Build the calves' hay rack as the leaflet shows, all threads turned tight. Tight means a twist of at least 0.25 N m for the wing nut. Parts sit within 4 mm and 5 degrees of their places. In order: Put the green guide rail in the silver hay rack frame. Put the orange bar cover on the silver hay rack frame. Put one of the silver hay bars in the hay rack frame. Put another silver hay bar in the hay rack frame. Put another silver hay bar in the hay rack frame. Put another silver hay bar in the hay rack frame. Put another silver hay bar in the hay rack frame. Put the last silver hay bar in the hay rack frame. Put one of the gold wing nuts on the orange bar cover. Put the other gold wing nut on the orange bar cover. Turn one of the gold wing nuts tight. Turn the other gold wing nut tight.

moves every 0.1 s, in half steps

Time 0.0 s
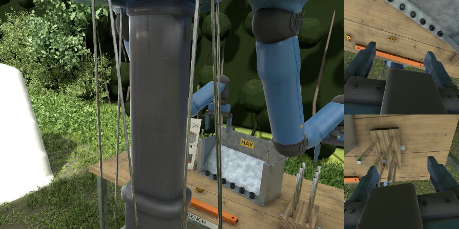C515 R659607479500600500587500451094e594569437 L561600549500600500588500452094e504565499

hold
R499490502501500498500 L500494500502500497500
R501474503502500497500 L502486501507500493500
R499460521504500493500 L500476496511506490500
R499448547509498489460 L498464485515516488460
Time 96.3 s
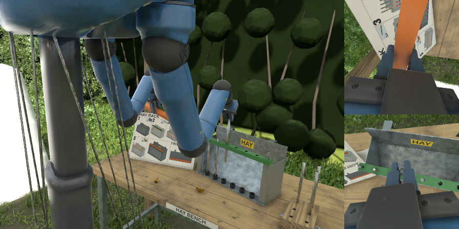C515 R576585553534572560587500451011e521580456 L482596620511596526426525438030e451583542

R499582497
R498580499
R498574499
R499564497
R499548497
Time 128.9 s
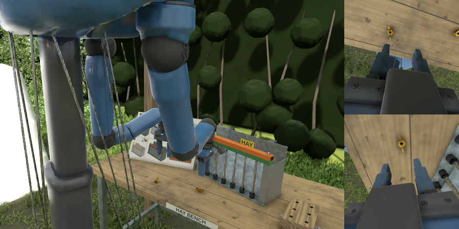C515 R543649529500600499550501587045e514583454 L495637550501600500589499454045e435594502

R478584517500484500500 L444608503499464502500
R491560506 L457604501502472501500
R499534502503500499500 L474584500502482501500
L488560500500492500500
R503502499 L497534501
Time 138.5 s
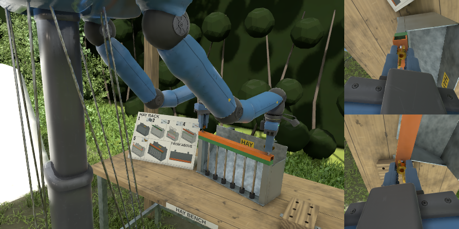C515 R610607509500600500548500588018e549550457 L548607582500600500593500537018e483559536

R501514498 L500514500
R501516498 L500514500
R500514500 L500512500
L498508499
R498502499
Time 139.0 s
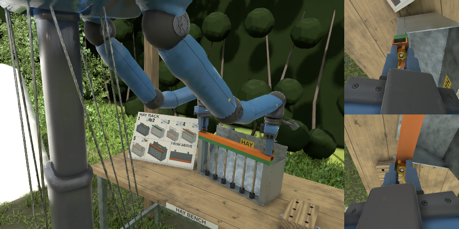C515 R610611509500600500548500588018e549550457 L548610582500600500593500537018e483559536

hold
hold
R500502500500550500500 L500502500500548500500
R500502500500598500500 L500502500500594500500
R500502500500614500500 L500502500500610500500
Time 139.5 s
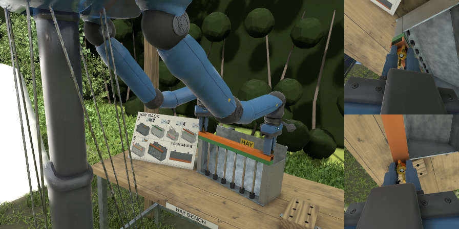C515 R610611509500600500582500557018e549550457 L548611582500600500600500493018e483559536

R500502500500616500500 L498502499502612501500
R498502499500618500500 L498502499502614501500
R498502499500618500500 L498502499500614500500
R498502499500618500500 L498502499499612502500
R498502499500618500500 L497502501502612501500
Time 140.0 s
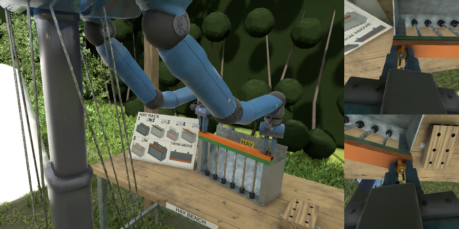C515 R610611509500600500587500451018e549551457 L548611582500600500541500409018e483559536

R498502499500618500500 L497502501500612500500
R497502501500618500500 L497502501502612501500
R497502501500618500500 L497502501502612501500
R498502499500616500500 L497502501501612503500
R497502501500616500500 L499502502502612501500
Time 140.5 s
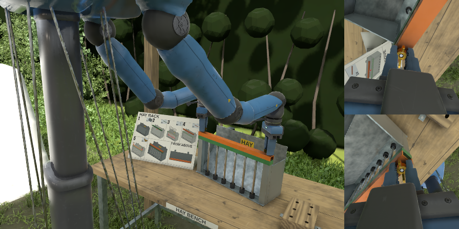C515 R610611509501600500495500400018e549551457 L548611582500600500440500420018e483559536

R497502501500618500500 L499502502500612500500
R497502501500618500500 L499502502500612500500
R497502501499616502500 L499502502500612500500
R497502501499616502500 L499502502500612500500
R497502501500618500500 L499502502500612500500
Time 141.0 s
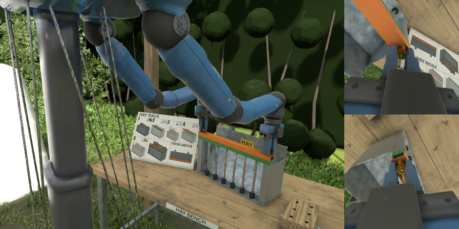C515 R610611509500600500408500461018e549550457 L548611582500600499401500514018e483559536

R497502501500618500500 L499502502502614501500
R497502501500616500500 L499502502500606500500
R497502501500616500500 L499502502500564500500
R499502502500608500500 L499502502500522500500
R499502502500568500500
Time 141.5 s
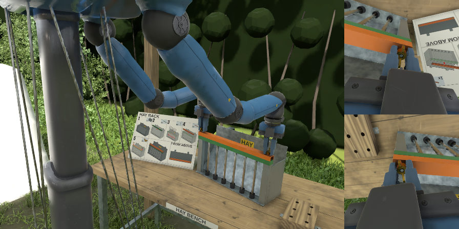C515 R610611509500600500419500559018e549550457 L548611582500600499428500569018e483559536

hold
hold
R499502502500500500500
hold
R500500500
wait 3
R499500502500500500534 L499502502500498500534
hold
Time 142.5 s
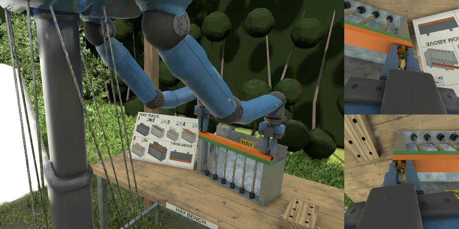C515 R610611509500600500422500563019e549550457 L548611582500600499428500569018e483559536

hold
hold
L500500500
hold
R501498498500496500500 L501498498500498500500
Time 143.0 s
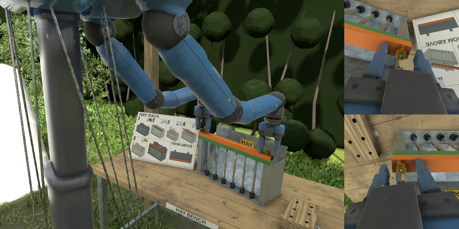C515 R610611509500600500422500563052e549550457 L548611582500600499427500568052e483559536

R501500498500462500500 L501498498500462500500
R498502499500418500500 L500500500500418500500
R498502499500394500500 L500500500500396500500
R500500500500390500500 L498500499500390500500
R500500500500390500500 L498498499500390500500
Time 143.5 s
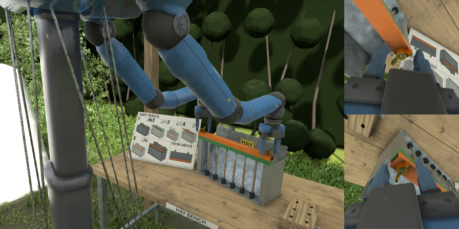C515 R610611509500600499401500484052e549550457 L548611582500600499400500492052e483559536

R498500499500390500500 L500498500500390500500
R498500499500390500500 L500500500500388500500
R500498500500388500500 L500500500500388500500
R500498500500388500500 L500500500500390500500
R500500500499390502500 L500500500500390500500
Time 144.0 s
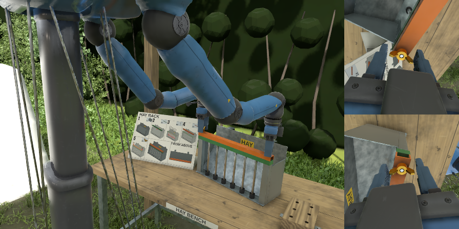C515 R610611509501600500465500406052e548551457 L548611582501600500458500409052e483559536

R500500500499390502500 L498500499500390500500
R500498500500390500500 L500498500500390500500
R498500499500390500500 L500498500500390500500
R498500499500390500500 L500498500500390500500
R500500500502390501500 L498500499500388500500
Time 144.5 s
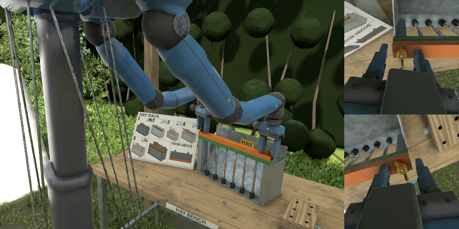C515 R610611509500600500564500423052e549551457 L548611582500600501558500418052e483559536

R500500500500388500500 L498500499500388500500
R500498500500388500500 L500500500498390499500
R498498499500390500500 L500498500498390499500
R498500499500390500500 L500498500500390500500
R498500499500390500500 L498500499500390500500
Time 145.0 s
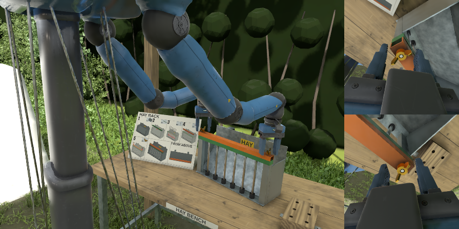C515 R610612509500600500598500519052e549551457 L548611582500600500599500510052e483559536

R500498500500390500500 L498500499500390500500
R500498500500388500500 L500500500500388500500
R500500500500390500500 L500498500500390500500
R500500500500390500500 L500498500500390500500
R500498500500390500500 L500500500500390500500
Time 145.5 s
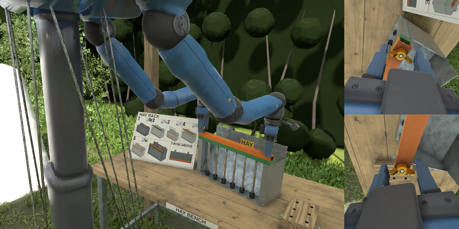C515 R610611509500600500532500595052e549550457 L548611582499600500540500592052e483559536

R500498500502392501460 L498500499500392500460
R500500500502428501460 L498500499500428500460
R500500500501472498460 L500500500500472500460
hold
R498498499500500500460 L500498500500500500460
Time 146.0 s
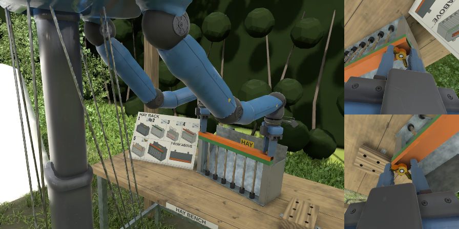C515 R610611509500600500489500599027e549550457 L548611582499600500497500600022e483559536

R498498499500500500466 L498498499500500500471
R500500500
hold
R500500500500504500500 L500498500500504500500
R500500500500538500500 L500500500500538500500
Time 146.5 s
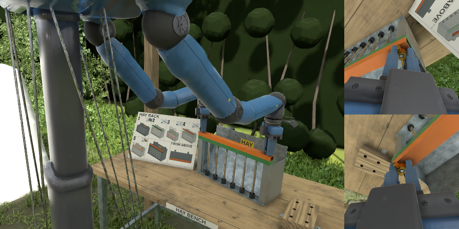C515 R610611509500600500490500600017e549550457 L548611582499600500498500600017e483559536

R500500500500582500500 L500500500500582500500
R500500500500606500500 L500500500500606500500
R500500500500610500500 L499500502500610500500
R500500500500610500500 L499500502500610500500
R500500500500612500500 L499500502500610500500
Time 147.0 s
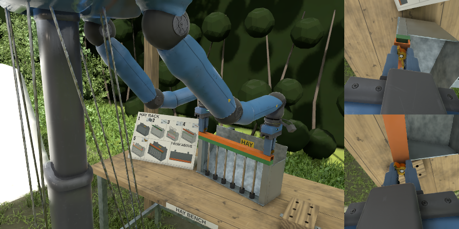C515 R610611509500600501581500559017e549551457 L548611582499600500585500552017e483559536

R498500499500612500500 L499500502500610500500
R498500499499610502500 L499500502500612500500
R498500499499610502500 L499500502500612500500
R498500499500610500500 L499500502500610500500
R498500499500610500500 L499500502500610500500
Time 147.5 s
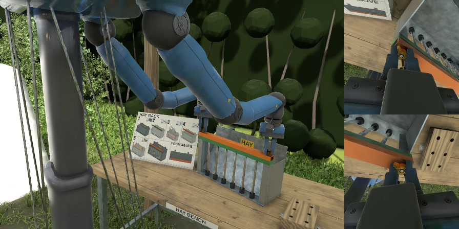C515 R610611509501600500595500469017e549551457 L548611582500600500592500461017e483559536

R498500499499612502500 L500500500500610500500
R498500499499612502500 L500500500500610500500
R498500499500610500500 L500500500500612500500
R498500499500610500500 L500500500500612500500
R497500501500612500500 L500500500500610500500
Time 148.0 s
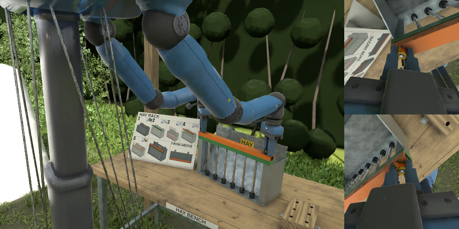C515 R610611509501600500509500400017e549551457 L548611582500600500501500400017e483559536

R497500501500612500500 L500500500500610500500
R497500501500610500500 L500500500500612500500
R497500501500610500500 L500500500500612500500
R497500501500610500500 L500500500500610500500
R497500501500610500500 L500500500500610500500
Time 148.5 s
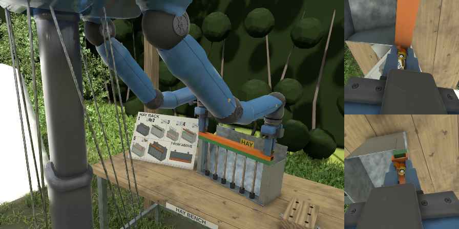C515 R610612509500600500418500443017e549550457 L548611582500600500414500450017e483559536

R497500501500610500500 L500500500500610500500
R497500501500612500500 L500500500500612500500
R497500501500612500500 L500500500500612500500
R499500502500610500500 L500500500500610500500
R499500502500608500500 L500500500500608500500
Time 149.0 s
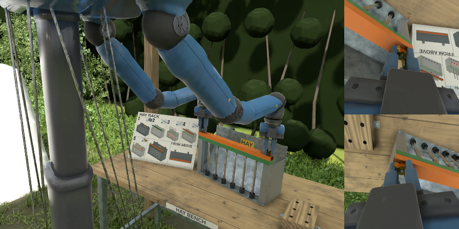C515 R610612509500600500410500543017e549550457 L548611582500600499414500550017e483559536

R499500502500574500500 L500500500500574500500
R499500502500528500500 L500500500500528500500
hold
hold
R499500502500500500535 L500500500500500500535
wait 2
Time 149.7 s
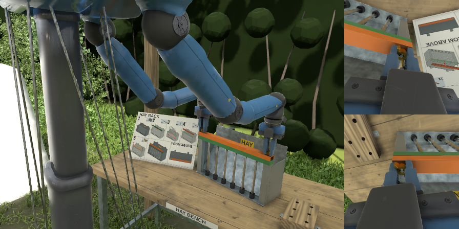C515 R610612509500600500422500563017e549550457 L548611582500600499427500568019e483559536

hold
R500500500
hold
L498498499
hold
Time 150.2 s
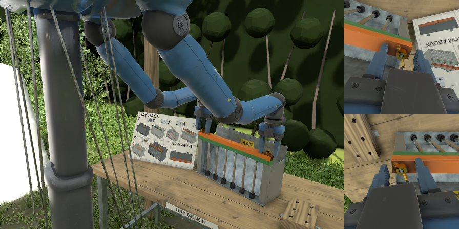C515 R610612509500600500422500562052e549550457 L548612582500600499427500568052e483559536

R500498500500482500500 L498500499500482500500
R500500500500440500500 L500500500500440500500
R500500500500404500500 L500500500500404500500
R498500499500392500500 L500498500500392500500
R498498499500390500500 L500498500500390500500
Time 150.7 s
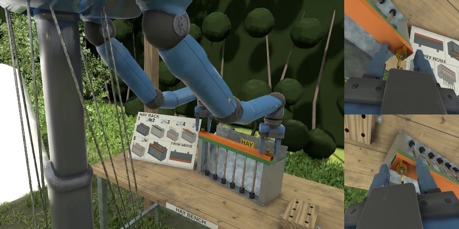C515 R610612509500600499401500516052e549550457 L548612582500600499403500523052e483559536

R500498500502390501500 L500500500500390500500
R500500500502390501500 L498500499500390500500
R500500500500390500500 L498500499500390500500
R498500499500388500500 L500498500500390500500
R498498499500390500500 L500498500500390500500
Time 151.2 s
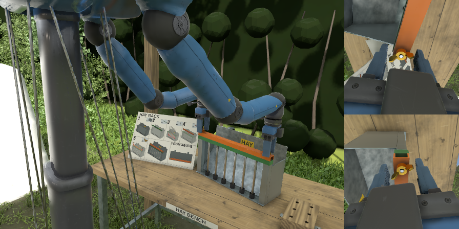C515 R610612509500600500446500416052e549550457 L548612582501600500439500420052e482559536

R500500500500390500500 L500498500500390500500
R500500500500390500500 L500500500500390500500
R500498500500390500500 L500500500500390500500
R500498500500390500500 L500500500500390500500
R498500499500390500500 L500498500500390500500
